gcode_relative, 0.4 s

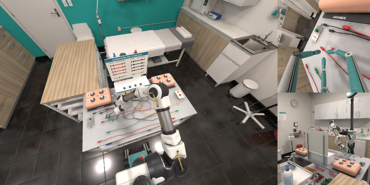R 511 197 58, -1 77 -64, 1 -64 -77, 26, tips 0 -19 199, 17 10 200, -17 9 200. Base. Camera 146 -23 974, 53 -15 -84, -27 -96 0

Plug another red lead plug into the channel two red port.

G91 G1 X-2.8 Y5.4 Z-5.7
